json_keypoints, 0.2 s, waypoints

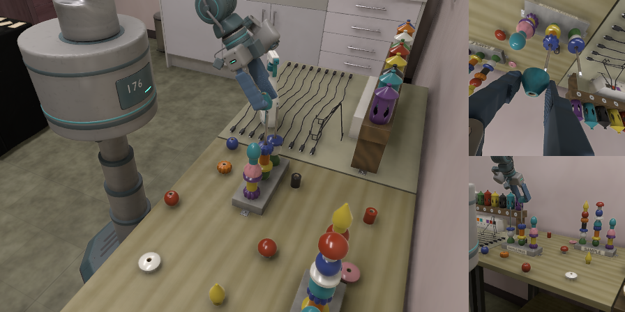R 548 49 296, 57 3 -82, -3 100 2, 45. Base. Camera 829 -688 731, -36 69 -62, 89 46 0
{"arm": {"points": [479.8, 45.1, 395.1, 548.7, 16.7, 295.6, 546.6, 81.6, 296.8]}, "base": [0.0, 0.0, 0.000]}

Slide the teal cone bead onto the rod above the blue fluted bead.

{"arm": {"points": [487.7, 58.5, 390.2, 557.0, 35.7, 291.0, 555.1, 91.0, 292.3]}, "base": [0.4, -0.8, 0.000]}
